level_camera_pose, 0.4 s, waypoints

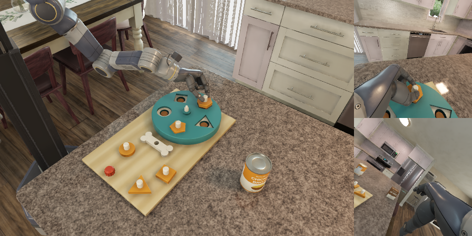R -432 482 397, 54 74 -40, 59 -67 -45, 96, tips 15 -12 123, 21 106 124, 4 106 125, -13 107 122, -28 104 102. L 100 637 744, 52 70 -49, -69 0 -73, 6, tips 15 -31 124, 16 -59 125, 7 -45 63, -10 -43 56, -22 -42 51. Base. Camera 720, 0 71 70, 100 0 0
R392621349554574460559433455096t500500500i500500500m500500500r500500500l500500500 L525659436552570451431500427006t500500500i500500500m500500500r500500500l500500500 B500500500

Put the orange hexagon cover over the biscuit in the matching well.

L525661436552571452433499426000t501488497i502511496l501501500
